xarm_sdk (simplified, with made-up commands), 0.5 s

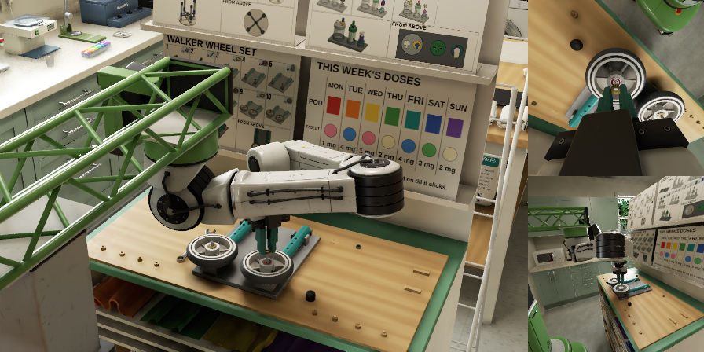R 568 -68 125, 0 0 -100, -76 65 0, 16. Base. Camera -693 -661 1059, 80 38 -47, 43 -90 1
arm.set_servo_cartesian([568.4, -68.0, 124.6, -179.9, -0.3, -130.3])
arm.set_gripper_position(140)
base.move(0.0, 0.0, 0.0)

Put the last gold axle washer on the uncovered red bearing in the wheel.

arm.set_servo_cartesian([568.4, -68.1, 109.4, -179.9, -0.3, -130.3])
arm.set_gripper_position(1)
base.move(0.1, 0.0, 0.0)
